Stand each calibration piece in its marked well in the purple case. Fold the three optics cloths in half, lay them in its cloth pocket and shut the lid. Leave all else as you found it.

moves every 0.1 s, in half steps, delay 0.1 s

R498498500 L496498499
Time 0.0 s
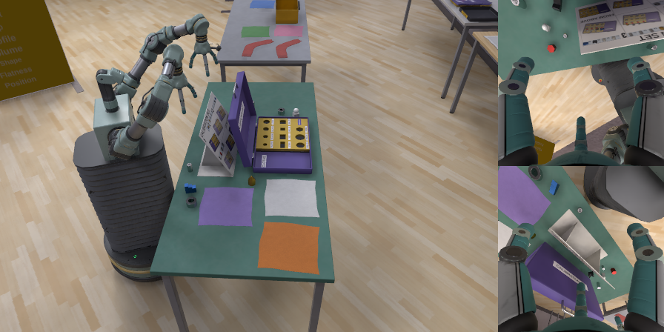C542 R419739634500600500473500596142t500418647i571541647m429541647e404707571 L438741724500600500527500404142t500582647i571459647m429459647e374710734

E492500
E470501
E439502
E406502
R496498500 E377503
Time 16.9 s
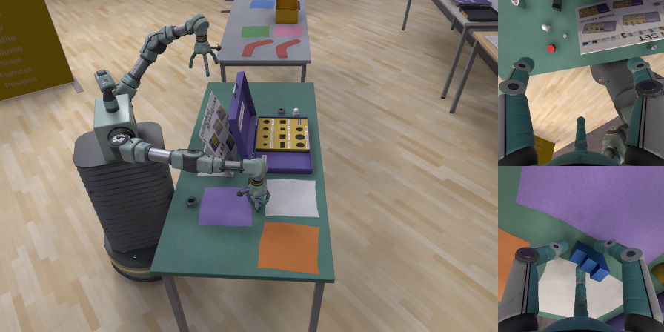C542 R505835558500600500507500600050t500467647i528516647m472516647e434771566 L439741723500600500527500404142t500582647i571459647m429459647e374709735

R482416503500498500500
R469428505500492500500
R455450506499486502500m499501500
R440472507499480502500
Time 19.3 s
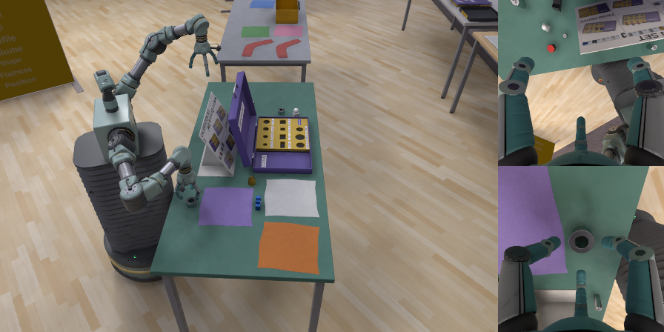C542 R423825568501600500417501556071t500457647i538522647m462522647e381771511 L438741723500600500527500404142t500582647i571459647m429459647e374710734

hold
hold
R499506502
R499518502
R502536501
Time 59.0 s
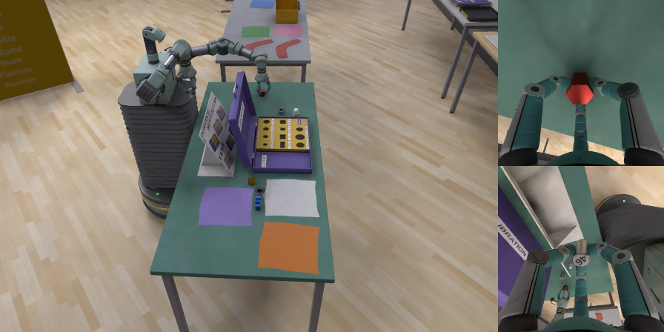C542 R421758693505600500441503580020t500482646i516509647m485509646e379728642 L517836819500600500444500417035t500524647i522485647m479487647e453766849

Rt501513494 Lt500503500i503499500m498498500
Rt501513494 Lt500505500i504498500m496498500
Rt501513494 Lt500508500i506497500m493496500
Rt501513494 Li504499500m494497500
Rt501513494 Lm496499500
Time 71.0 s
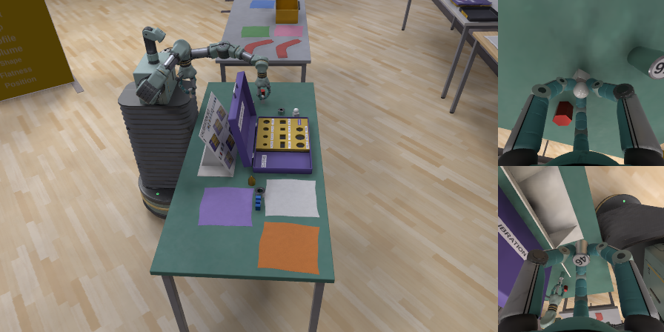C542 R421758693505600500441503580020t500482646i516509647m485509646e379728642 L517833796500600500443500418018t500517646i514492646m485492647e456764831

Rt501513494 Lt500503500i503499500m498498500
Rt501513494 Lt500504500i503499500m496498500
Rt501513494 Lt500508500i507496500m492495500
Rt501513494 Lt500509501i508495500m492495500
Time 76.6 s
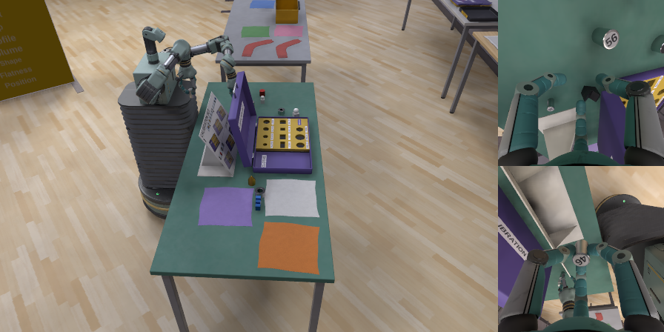C542 R421758693505600500441503580020t500482646i516509647m485509646e379728642 L478817761525596486590483541052t500534646i529483647m470483646e454759839

Rt501513494 L479522429490470501500
Rt501513494 L497530432494480500500
Rt501513494 L512532441
Rt501513494 L517530453
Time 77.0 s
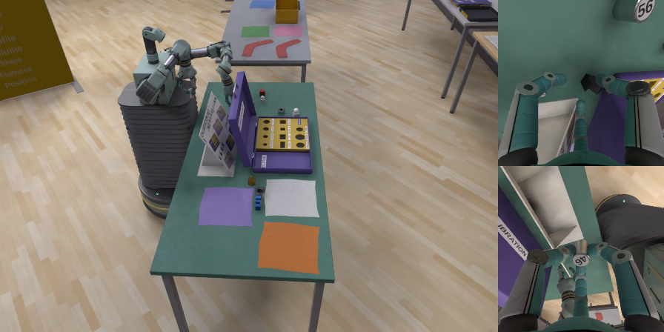C542 R421758693505600500441503580020t500482646i516509647m485509646e379728642 L477823748527595486583485554052t500534646i529483647m470483646e456764827

Rt501513494 L514524467
Rt501513494 L509514479
Rt501513494m513494493 L503504492
Rt501513494
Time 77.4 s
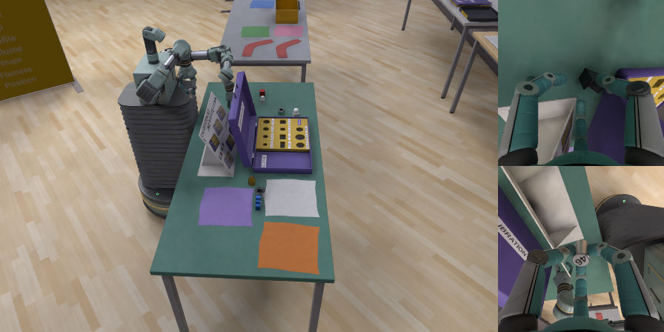C542 R421758693505600500441503580020t500482646i516509647m485509646e379728642 L479826743527595486583485554052t500534646i529483647m470483646e456767822

Rt501513494 L498498502
Rt501513494
Rt501513494
Rt501513494
Rt501513494
Rt501513494 L500500500
Rt501513494 L502506500
Rt501513494 L504510500
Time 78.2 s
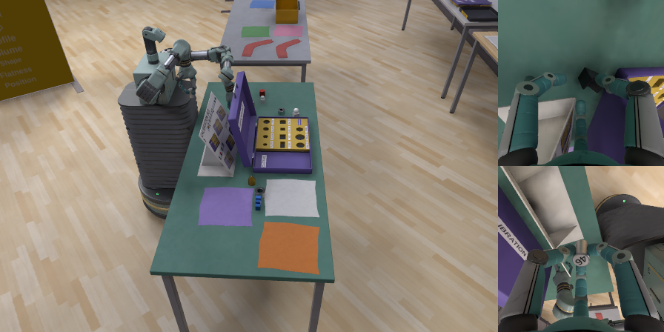C542 R421758693505600500441503580020t500482646i516509647m485509646e379728642 L480827743527595486583485554052t500534646i529483647m470483646e456767821

Rt501513494 L504510500
Rt501513494 L504508498
Rt501513494 L502508498
Rt501513494 L502508498
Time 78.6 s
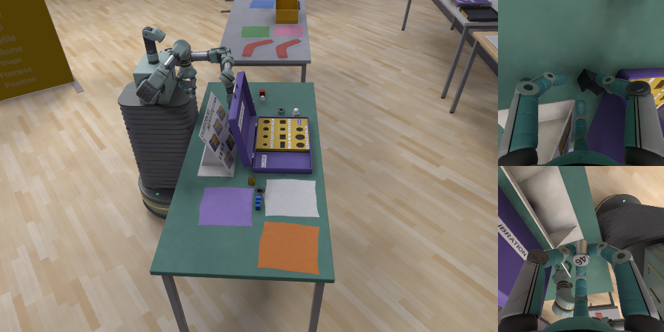C542 R421758693505600500441503580020t500482646i516509647m485509646e379728642 L481829742527595486583485554052t500534646i529483647m470483646e456769820

Rt501513494 L504510500
Rt501513494 L504510500
Rt501513494 L504510500
Rt501513494 L504508500
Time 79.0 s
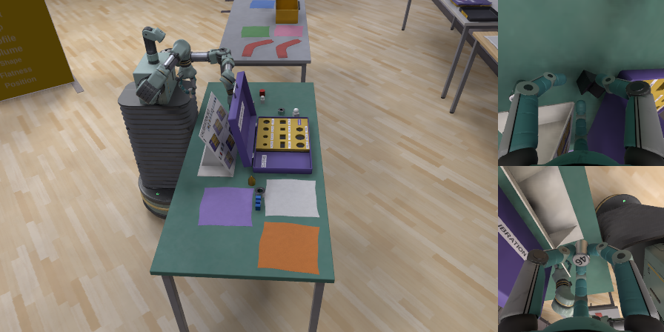C542 R421758693505600500441503580020t500482646i516509647m485509646e379728642 L482832742527595486583485554052t500534646i529483647m470483646e456770820

Rt501513494 L504508500
Rt501513494 L504508500
Rt501513494 L502510498498500498500
Rt501513494 L504508498
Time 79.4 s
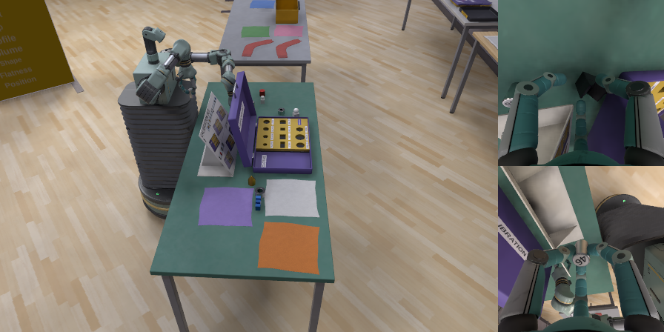C542 R421758693505600500441503580020t500482646i516509647m485509646e379728642 L483834741527595486583485554052t500534646i529483647m470483646e456772819

Rt501513494 L504508498
Rt501513494 L504508500
Rt501513494 L502510500
Rt501513494 L502508500
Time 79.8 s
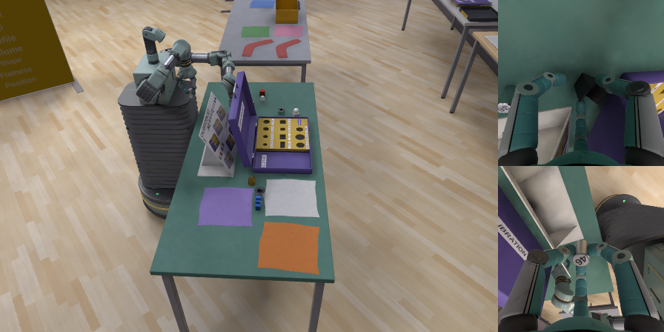C542 R421758693505600500441503580020t500482646i516509647m485509646e379728642 L484836741527595485583485554052t500534646i529483647m470483646e456774819

Rt501513494 L502506498
Rt501513494
Rt501513494
Rt501513494
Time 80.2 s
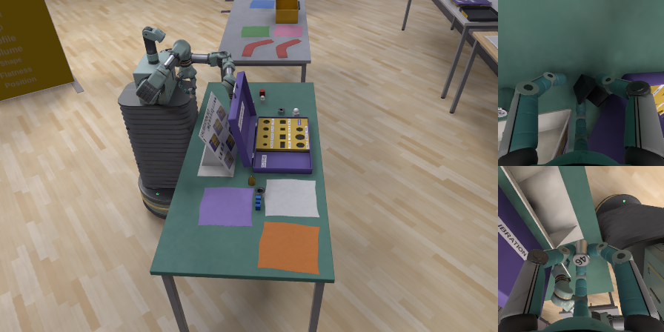C542 R421758693505600500441503580020t500482646i516509647m485509646e379728642 L484837740527595485583485554052t500534646i529483647m470483646e456774818

Rt501513494
Rt501513494
Rt501513494
Rt501513494
Rt501513494 Lt500496500i495503500m504502500
Rt501513494
Rt501513494 Lt500496500m504502500
Rt501513494 Lt500496500i495503500m504502500
Rt501513494 Lt500496500i495503500m504502500
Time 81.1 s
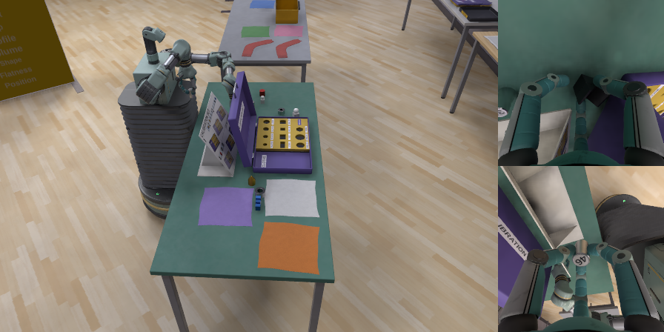C542 R421758693505600500441503580020t500482646i516509647m485509646e379728642 L484837740527595485583485554041t500529646i524486647m475485646e456774818

Rt501513494 Lt500496500i495503500m504502500
Rt501513494 Lt500496500i495503499m504502500
Rt501513494 L498498502t500499500i495503500m499500500
Rt501513494 Lt500501500i496503500m499500500
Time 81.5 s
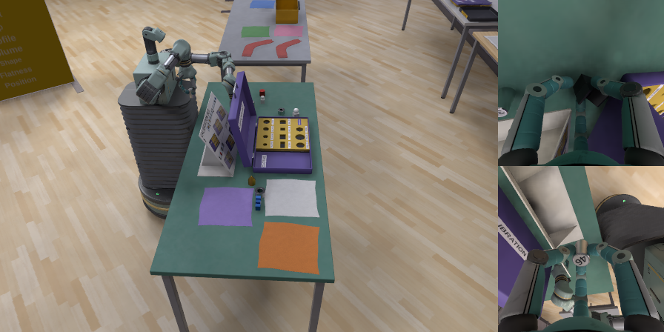C542 R421758693505600500441503580020t500482646i516509647m485509646e379728642 L484837740527595485583485554033t500526647i518490646m477486647e456774818

Rt501513494 Li496502500
Rt501513494 Li495503500
Rt501513494
Rt501513494 Li496503500
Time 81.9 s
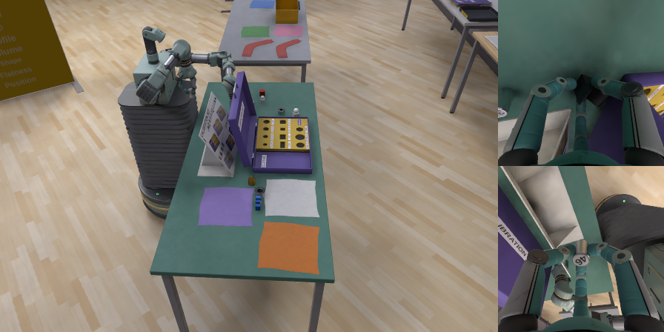C542 R421758693505600500441503580020t500482646i516509647m485509646e379728642 L484837740527595485583485554030t500527646i513493647m477486647e456775818

Rt501513494m513494494 Li495503500
Rt501513494 Li495503500
Rt501513494 Li495503500
Rt501513494 Li495503500
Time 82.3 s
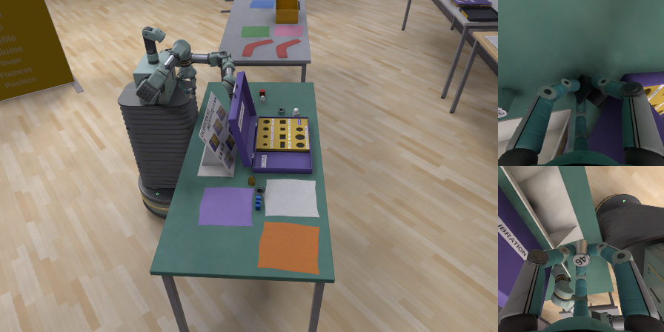C542 R421758693505600500441503580020t500482646i516509647m485509646e379728642 L484837740527595485583485554027t500527646i508496648m476486647e456775818

Rt501513494 Lt500497499i495503497m504503498
Rt501513494 Lt500490497i488507492m512507495
Rt501513494 Lt500485494i482510486m518511491
Rt501513494 Lt500484493i481511485m520512490
Rt501513494
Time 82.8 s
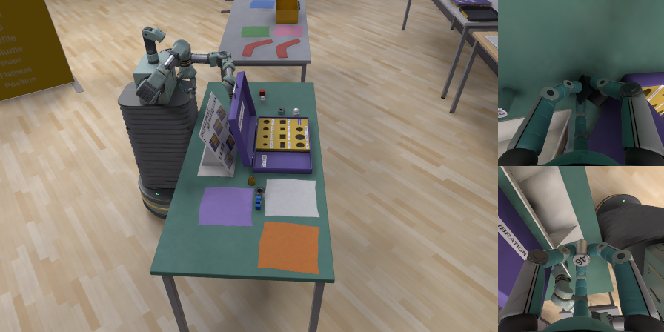C542 R421758693505600500441503580020t500482646i516509647m485509646e379728642 L484837740527595485583485554020t500524646i505497646m479487645e456775818

Rt501513494 Li482510487
Rt501513494
Rt501513494 Lm518512491
Rt501513494
Rt501513494
Rt501513494
Rt501513494
Rt501513494 Li483509488
Rt501513494
Rt501513494
Rt501513494 L500496502
Rt501513494
Rt501513494 Lm517513490
Rt501513494 Lt500484493i482510487m519514489
Rt501513494 Lt500485493i483509488m518514490
Rt501513494 Lt500483492i481510486m520515488
Rt501513494 L498494502t500479490i477512482m524517485
Rt501513494 L488490507t500479489i476513480m525518483
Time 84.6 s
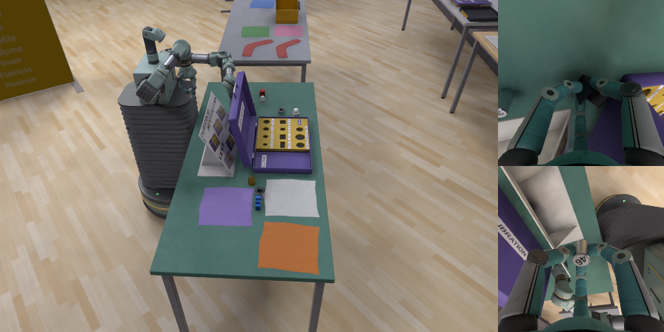C542 R421758693505600500441503580020t500482646i516510647m485509646e379728642 L484837740527595485583485554020t500524645i505497645m480487645e456775818

Rt501513494 L477482514t500481491i478512483m523517486
Rt501513494 L468468526t500486494i484508489m517514490
Rt501513494 L467454538t500486494i488506492m517514490
Rt501513494 L469444546t500483493i486508490m520516488
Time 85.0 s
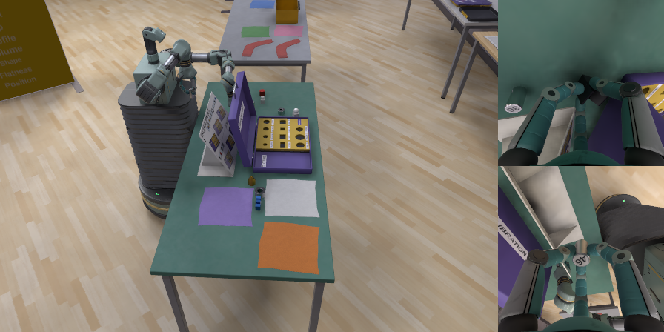C542 R421758693505600500441503580020t500482646i516510647m485509646e379728642 L480833744527595485583485554018t500524645i503499644m480488645e456771823

Rt501513494 L473438548t500481490i483509487m523517485
Rt501513494 L482444549500496500500t500478489i481510485m525519483
Rt501513494 L494450553500490500500
Rt501513494 L506464560500482500500
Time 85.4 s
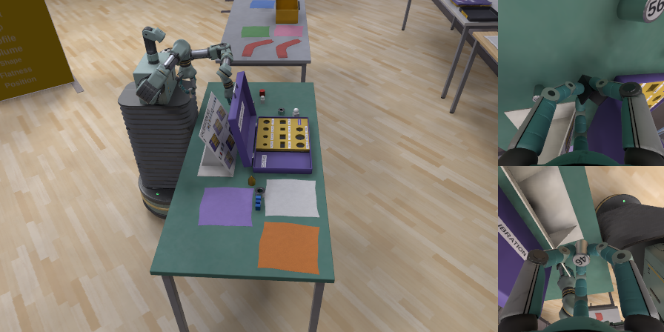C542 R421758693505600500441503580020t500482646i516510647m485509646e379728642 L477823753528595486581485556017t500523645i502499644m480488645e456764832

Rt501513494 L519472565500476500500i482510486
Rt501513494 L527480568500472500500
Rt501513494 L531482568500470500500
Rt501513494 L531484570500468500500
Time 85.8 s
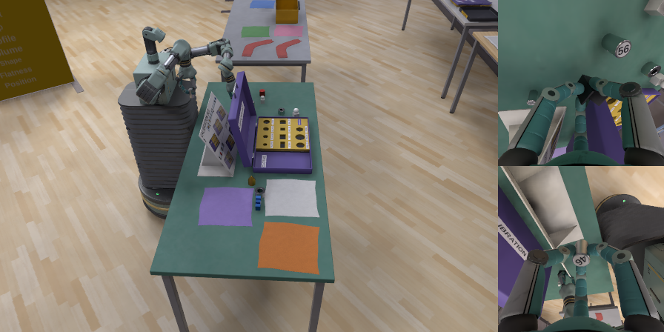C542 R421758693505600500441503580020t500482646i516510647m485509646e379728642 L481820765529595491571485569017t500523645i502499644m480488645e455762840

Rt501513494 L531482568500468500500
Rt501513494m514493493 L535484564500470498500
Rt501513494 L540486557500474498500i483510487m525520482
Rt501513494 L551490542500482498500
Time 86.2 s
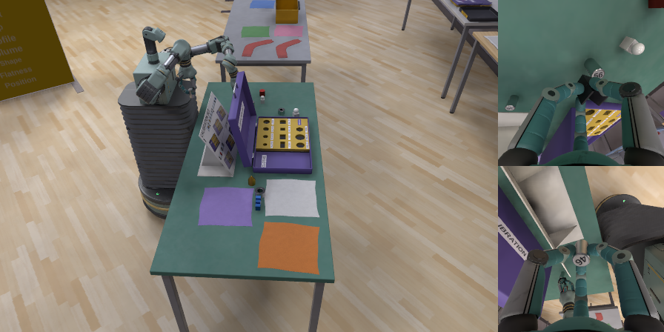C542 R421758693505600500441503580020t500482646i516509647m485509646e379728642 L488818777531595496556485581017t500523645i502499644m480488645e453761847

Rt501513494 L562492530
Rt501513494 L569494517
Rt501513494 L571496513
Rt501513494 L573498511
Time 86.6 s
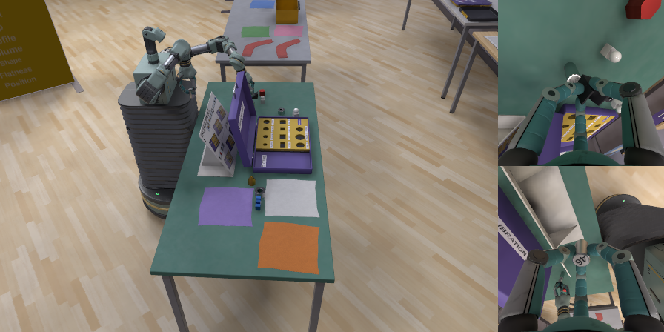C542 R421758693505600500441503580020t500482646i516509647m485509646e379728642 L501817781531595498553485583017t500523645i503499644m480488645e453761846

Rt501513494 L573498511i484509488m524521482
Rt501513494 L573498511
Rt501513494 L573496511
Rt501513494 L573496513
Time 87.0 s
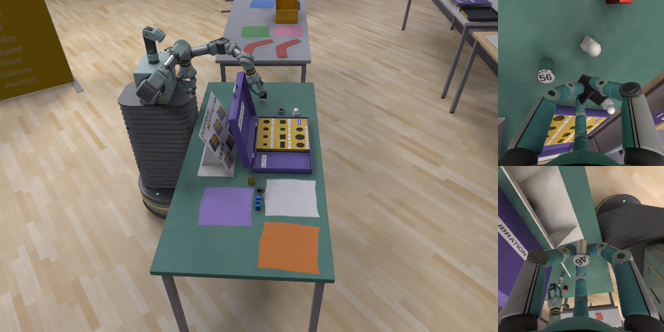C542 R421758693505600500441503580020t500482646i516509647m485509646e379728642 L515818782531595498553485583017t500523645i502499644m480488645e455763841

Rt501513494 L571498511
Rt501513494 L563506510
Rt501513494 L549518509t500478488i485509489
Rt501513494 L531538508
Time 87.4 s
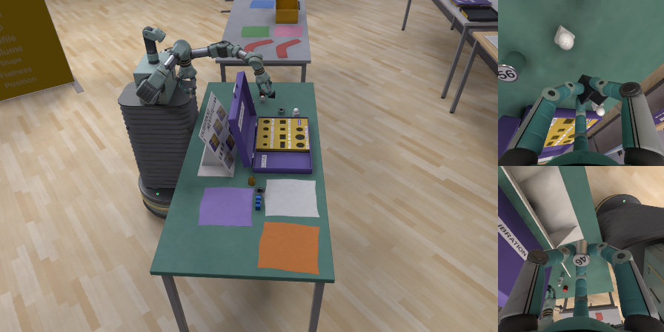C542 R421758693505600500441503580020t500482646i516509647m485509646e379728642 L528820784531595498553485583017t500523645i502499644m480488645e456765832

Rt501513494m514494493 L514554505
Rt501513494 L502558504i485508490m525522481
Rt501513494 L498552500
Rt501513494 L496536502
